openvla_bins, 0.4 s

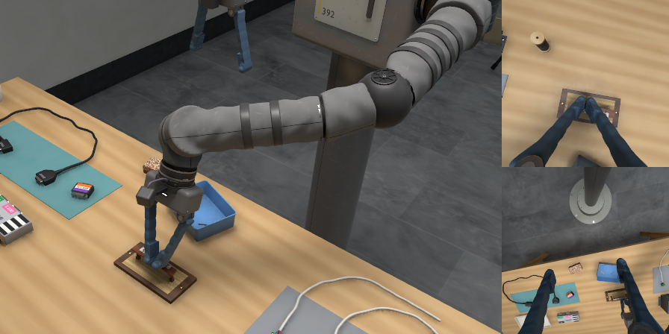R -65 -236 1148, -6 79 60, 77 42 -48, 124. L -173 169 991, -26 91 32, -81 -39 43, 2. Camera 798, 6 -79 -60

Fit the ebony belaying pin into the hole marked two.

128 128 128 128 128 128 255 128 129 129 128 128 128 35
